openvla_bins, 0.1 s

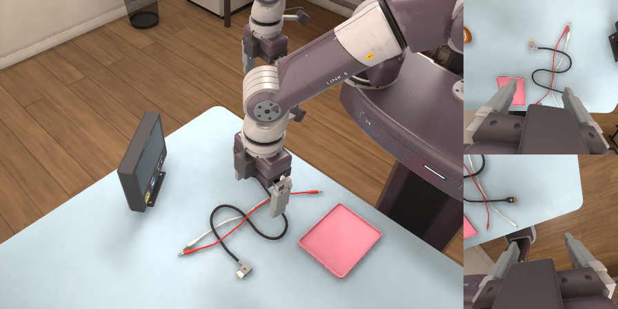R 72 -177 929, 1 67 74, -58 -60 55, 94. L 51 65 733, 1 67 74, -58 -60 55, 94. Base. Camera 762, -1 -67 -74

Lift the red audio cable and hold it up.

128 128 128 128 128 128 255 129 128 143 128 128 128 171 128 128 128
